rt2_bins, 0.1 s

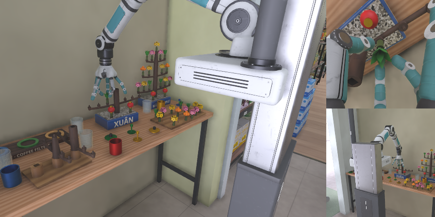R 688 48 173, 0 0 -100, 99 -14 0, 37, tips 0 -28 145, 96 -31 143, 16 21 145, -16 20 145, -92 -30 143. Base. Camera -183 727 500, 56 -75 -34, -79 -61 5

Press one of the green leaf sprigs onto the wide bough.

0 128 127 136 128 128 128 176 128 129 128 128 128 128 128 126 128 128 127 127 128 128 128 128 128 128
